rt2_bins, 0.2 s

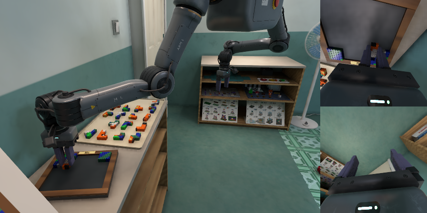R 267 -379 29, 0 0 -100, 0 100 0, 94. L 218 698 45, 0 0 -100, 66 75 0, 19. Base. Camera -403 839 481, 67 -62 -40, -69 -72 -2

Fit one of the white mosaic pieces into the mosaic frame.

0 128 128 128 128 128 128 0 127 128 123 128 128 128 229 128 128 128
